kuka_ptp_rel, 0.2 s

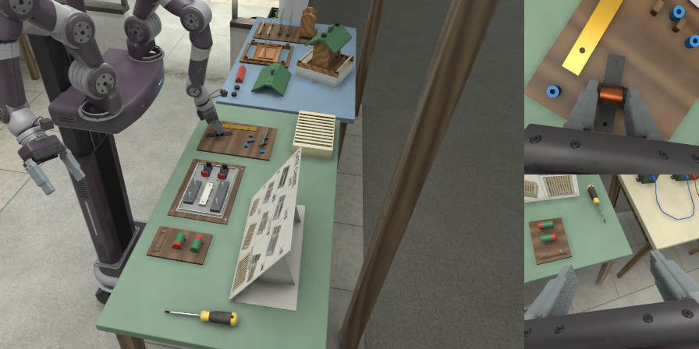R joints 118 10 27 131 82 50 -11, 93 -483 312, 66 -38 -65, -20 -92 33, 94. L joints -5 24 83 85 -160 35 10, 323 209 43, 37 17 -92, 41 -91 0, 35. Torso joints 881. Base. Camera 701 -1195 1074, -10 74 -66, 98 17 5

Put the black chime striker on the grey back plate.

L: PTP_REL {A1 0.01, A2 -1.80, A3 -0.29, A4 1.74, A5 0.17, A6 -0.32, A7 -0.21}
L: GRIP(29.3)
